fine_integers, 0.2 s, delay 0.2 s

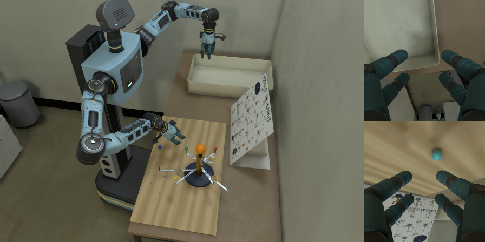R 390 -106 88, 36 47 -80, -79 61 -1, 30, tips 19 -23 131, 19 23 131, -19 23 131, -19 -23 131. L 387 371 272, 0 0 -100, 0 -100 0, 43, tips 19 30 131, 19 -29 131, -19 -29 131, -19 29 131. Base. Camera 738 -1008 1175, -24 66 -71, 94 34 0
38999,-10613,8838,-11275,22823,3642,3043,1857,-2347,13098,1857,2316,13111,-1857,2296,13090,-1857,-2315,13085,38659,37083,27195,31398,1,-40,4285,1857,2961,13103,1857,-2944,13101,-1857,-2944,13101,-1857,2943,13102,0,0,0

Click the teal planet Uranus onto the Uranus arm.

37787,-8601,5551,-12256,21420,4655,3035,1857,-2357,13086,1857,2342,13102,-1857,2301,13085,-1857,-2351,13075,38653,37078,27185,31407,0,-25,4293,1857,2950,13126,1857,-2944,13153,-1857,-2944,13153,-1857,2942,13154,2,-5,-1
